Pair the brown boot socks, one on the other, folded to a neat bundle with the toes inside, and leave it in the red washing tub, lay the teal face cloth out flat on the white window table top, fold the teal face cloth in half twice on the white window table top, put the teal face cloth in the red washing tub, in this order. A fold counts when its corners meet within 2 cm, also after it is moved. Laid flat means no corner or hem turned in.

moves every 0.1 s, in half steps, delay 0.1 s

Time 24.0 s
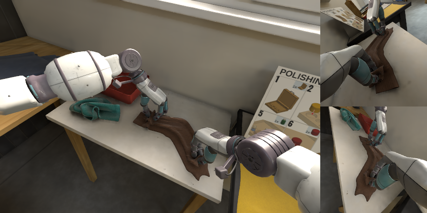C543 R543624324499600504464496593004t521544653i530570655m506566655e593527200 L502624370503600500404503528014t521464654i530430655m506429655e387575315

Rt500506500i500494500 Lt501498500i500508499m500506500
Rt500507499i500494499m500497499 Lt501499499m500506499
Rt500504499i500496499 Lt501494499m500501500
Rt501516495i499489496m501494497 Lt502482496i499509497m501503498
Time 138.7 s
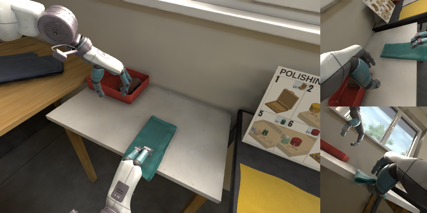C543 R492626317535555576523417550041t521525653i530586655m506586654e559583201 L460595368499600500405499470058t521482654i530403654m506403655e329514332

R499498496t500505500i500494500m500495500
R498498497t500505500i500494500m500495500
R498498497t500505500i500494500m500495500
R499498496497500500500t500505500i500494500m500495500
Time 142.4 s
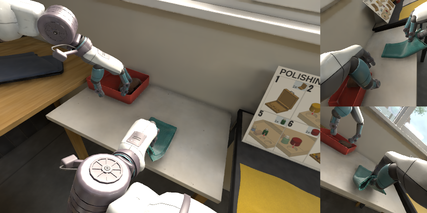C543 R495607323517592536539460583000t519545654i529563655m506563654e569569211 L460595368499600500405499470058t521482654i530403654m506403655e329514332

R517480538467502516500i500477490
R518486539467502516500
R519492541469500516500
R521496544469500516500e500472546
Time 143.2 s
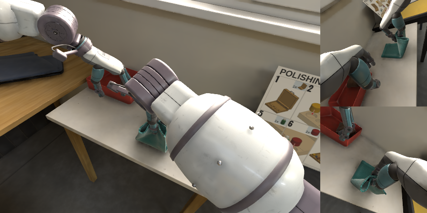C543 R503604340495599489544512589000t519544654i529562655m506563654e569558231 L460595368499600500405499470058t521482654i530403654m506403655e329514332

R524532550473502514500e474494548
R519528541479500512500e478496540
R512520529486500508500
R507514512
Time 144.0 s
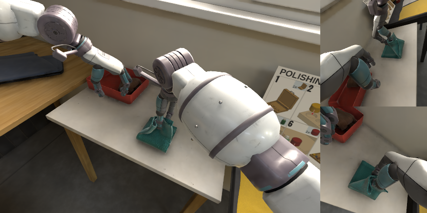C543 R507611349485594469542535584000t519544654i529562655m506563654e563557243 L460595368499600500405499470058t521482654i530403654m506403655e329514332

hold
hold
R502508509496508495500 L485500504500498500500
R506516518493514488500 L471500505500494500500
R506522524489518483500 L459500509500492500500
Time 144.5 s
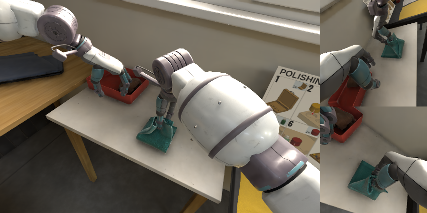C543 R507612350485594469545535583000t519544654i529562655m506563654e562557244 L460595369499600500405499469058t521482654i530403654m506403655e328514332

R505524526487520483500 L453500511502492499500
R506526528485520484500 L452500509502492499500e464490480
R508524527485520484500 L455500507500492500500
R507520522489516486500 L463500508500492500500
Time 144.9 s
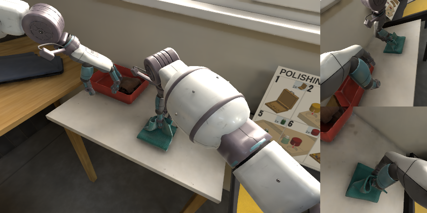C543 R509617355491592461560536572000t518544654i529562655m506563654e554556254 L450595371500600500407500463058t521482654i530403654m506403655e320513328

R505516516491512489500 L474502505
R505508509495508494500 L485500504500498500500
hold
hold
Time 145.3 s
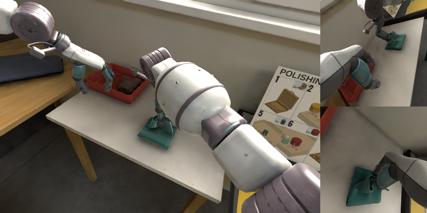C543 R510620359493589456569536563000t518544654i529562655m506563654e547555261 L444595372500600500408500460058t521482654i530403654m506403655e316512325

hold
hold
hold
R494500502
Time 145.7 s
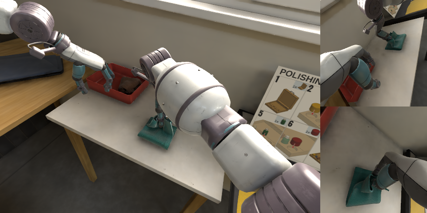C543 R511620359494590456569536563000t518544654i529562655m506563654e547555261 L444595372500600500408500460058t521482654i530403654m506403655e316512325

R491498505
R492498503
hold
hold
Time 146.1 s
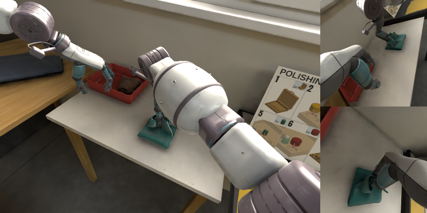C543 R509619359494590456569536563000t518544654i529562655m506563654e546555262 L444595372500600500408500460058t521482654i530403654m506403655e316512325

hold
Ri499479490
Rt505524491i500490496m500497497
Rt504505497i500505499m499509499
Rt503492499i499517500m499517500
Rt503488500i499518500m500516501
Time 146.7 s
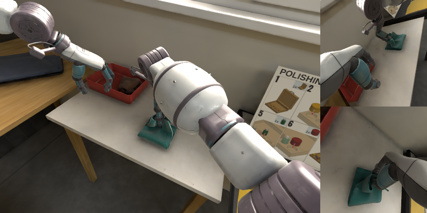C543 R509620359494590456569536563002t519546652i530566655m506569653e546555262 L444595372500600500408500460058t521482654i530403654m506403655e316512325

Rt502487501i500516499m500511501
Rt500495501i500506500m500503501
Ri500501500
Rt500501500i500498500m500499500
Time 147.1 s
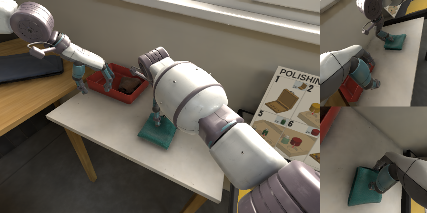C543 R509620359494590456569536563029t522533653i530583654m506582655e546555262 L444595372500600500408500460058t521482654i530403654m506403655e316512325

Ri500498500
hold
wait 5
R509496515t500497500i500504500m500504500
R519488531501498502500t500493500i500507500m500507500
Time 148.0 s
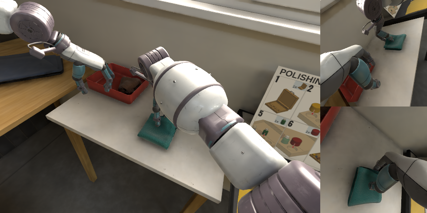C543 R510620359494590456569536563027t522534653i530581655m506581655e546555262 L444595372500600500408500460058t521482654i530403654m506403655e316512325

R522476531510496503500t500490500i500510500m500510500
R519470518521492504500t500491500i500508500m500508500e539490475
R519464505529490508500e556496454
R518462497530488510500
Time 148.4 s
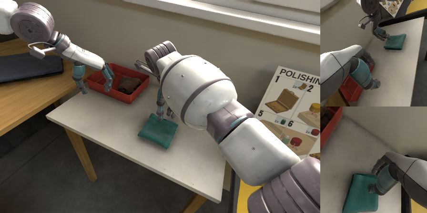C543 R514614365493593465565531569048t521524653i530592655m506592655e548553262 L444595372500600500408500460058t521482654i530403654m506403655e316512325

R523462487530486510500
R532464476528484506500
R550466456521484501500
R563470441515484496500e573484408
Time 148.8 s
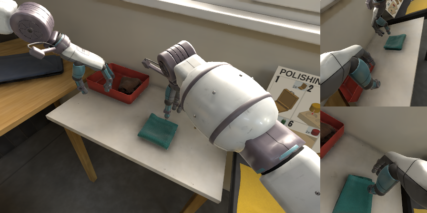C543 R519606363491598484556518581050t521523653i530593655m506593655e561553248 L444595372500600500408500460058t521482654i530403654m506403655e316512325

R570474433514484495500e571478405
R570474433514484495500e564476403
R564478438511486494500e555476407
R555480447511488494500e543476419
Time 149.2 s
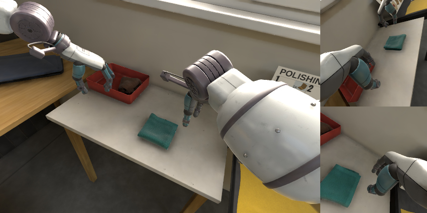C543 R534601349497600494546506588050t521523653i530593655m506593655e576549227 L444595372500600500408500460058t521482654i530403654m506403655e316512325

R542484463508490497500
R529490475504494499500
R515498486502498499500
hold
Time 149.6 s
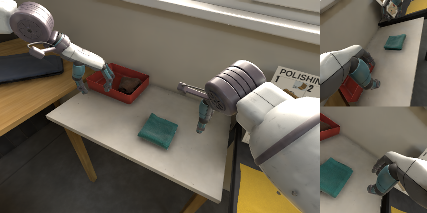C543 R543598342500600500541500591050t521523653i530593655m506593655e583545213 L444595372500600500408500460058t521482654i530403654m506403655e316512325

hold
hold
R492506509498490501500i500501500m500501500
R485514519498480501500
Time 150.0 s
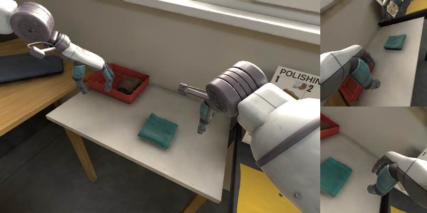C543 R543598342501600500540500592050t521523653i530593655m506593655e584545212 L444595372500600500408500460058t521482654i530403654m506403655e316512325

R478524527497472502500
R475528530494466502500
R472530532494464502500 L500500500
R471530535496464501500
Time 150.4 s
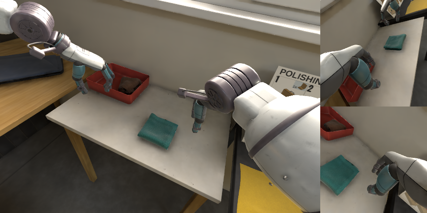C543 R538603347500600496519504598051t521522653i530594655m505594655e582545216 L444595372500600500408500460058t521482654i530403654m506403655e316512325

R473530534496462501500e488496537
R470528533497462502500e488496540
R470528533497464502500
R470530533496464501500
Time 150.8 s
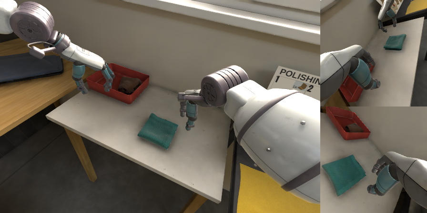C543 R531609354501600493491507599051t521522653i530594655m505594655e579545225 L444595372500600500408500460058t521482654i530403654m506403655e316512325

R473530531496466501500
R477532526497470500500
R483536518497480500500
R492540509497490500500
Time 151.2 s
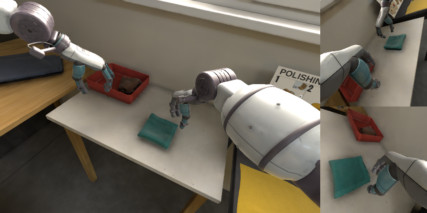C543 R526616361503600491467510594051t521522653i530594655m505594655e574547234 L444595372500600500408500460058t521482654i530403654m506403655e316512325

R497542502500496500500
R498536501
R500520500
R499506498500500500500
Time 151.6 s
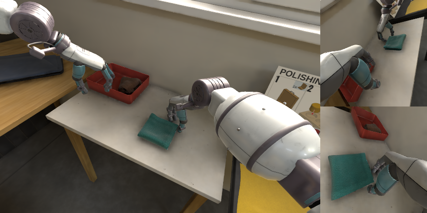C543 R525624361504599490465511593051t521522653i530594655m505594655e571550236 L444595372500600500408500460058t521482654i530403654m506403655e316512325

hold
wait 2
Rt500502500i500498500m500498500
Rt500505500i500495500m500494500
Rt500505500
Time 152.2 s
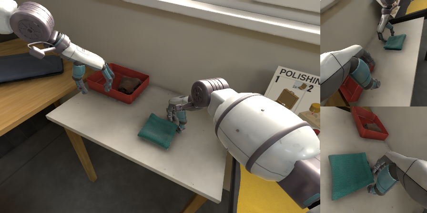C543 R525624361504599490465511593049t522523653i530593655m506593655e571550236 L444595372500600500408500460058t521482654i530403654m506403655e316512325

Rt500505500i500495500m500494500
Rt500504500i500495500m500495500
Rt500504500i500495500
Rt500499500i500499500m500499500
